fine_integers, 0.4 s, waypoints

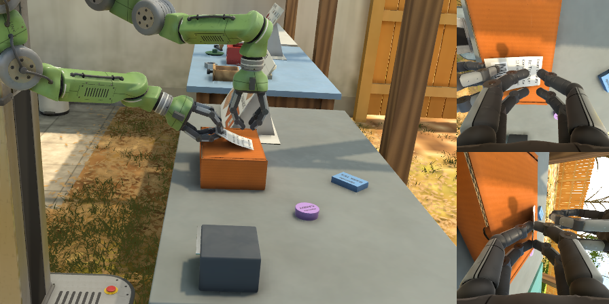R 480 -66 927, 91 3 -42, 42 2 91, 0, tips 19 -4 146, 18 6 146, -18 4 146, -18 -6 146. L 559 -63 951, 0 0 -100, 100 3 0, 12, tips 19 14 147, 18 -14 147, -18 -14 146, -18 14 147. Base. Camera 435 -1421 1384, 5 93 -36, 100 -3 6
48047,-6586,92665,14955,15512,9897,0,1862,-423,14606,1842,641,14612,-1842,441,14590,-1842,-642,14558,55902,-6253,95102,-21839,-22507,20,1183,1876,1391,14691,1842,-1392,14666,-1842,-1383,14630,-1842,1417,14675,0,0,0

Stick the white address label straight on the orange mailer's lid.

48039,-6567,92343,15906,16473,8972,0,1790,1043,13777,1742,-1652,13317,-1842,-1561,13489,-1942,1360,13459,55942,-6202,91156,-21870,-22549,-17,1190,1874,1412,14699,1842,-1459,14690,-1842,-1448,14653,-1842,1465,14705,29,37,1
